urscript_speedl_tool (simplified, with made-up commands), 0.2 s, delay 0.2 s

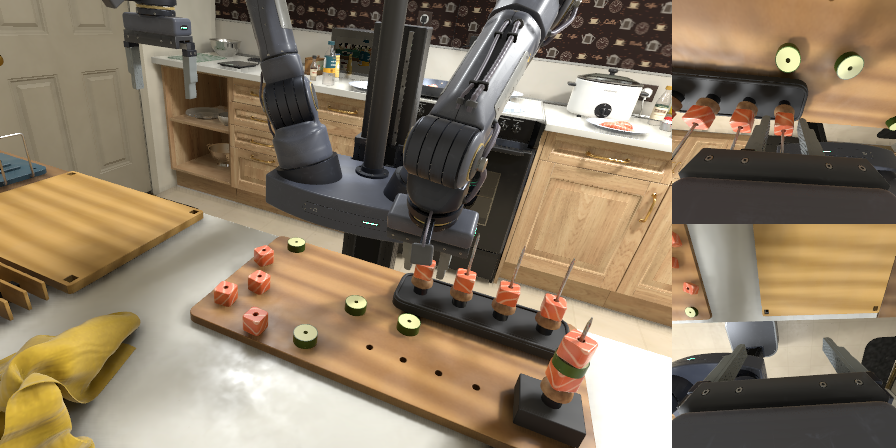R -311 159 801, 0 100 0, -94 0 34, 110. L 167 332 523, 17 91 38, -92 0 40, 39. Base. Camera 421, 4 46 88, 100 -9 0

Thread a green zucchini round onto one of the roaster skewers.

right: speedl(in_tool([0.002, 0.000, 0.001, 0.00, 0.00, 0.00]), a=5)
right: rq_move(0)
left: speedl(in_tool([0.150, -0.003, 0.018, 0.00, 0.04, 0.00]), a=5)
left: rq_move(165)
set_base([0.000, 0.000, 0.00])
